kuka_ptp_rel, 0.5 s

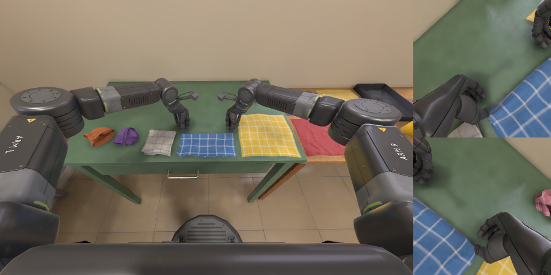R joints 82 29 -95 76 82 -65 42, 532 -115 884, -43 7 -90, 89 16 -42, 18, tips 15 30 124, 21 64 125, 4 64 125, -13 64 122, -28 66 109. L joints 87 27 -104 74 88 -60 44, 532 104 885, -44 -7 -90, -89 15 43, 19, tips 15 -30 125, 21 -64 126, 4 -63 125, -12 -64 121, -27 -66 109. Torso joints 333. Base. Head 0 52. Camera 77 0 1416, 60 0 -80, 0 -100 0

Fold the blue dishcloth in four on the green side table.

R: PTP_REL {A1 0.30, A2 -0.62, A3 -0.10, A4 -1.40, A5 0.68, A6 -0.02, A7 -0.91}
R: GRIP(18.3)
L: PTP_REL {A1 -0.06, A2 -0.52, A3 0.36, A4 -1.37, A5 0.45, A6 -0.31, A7 -0.99}
L: GRIP(18.2)
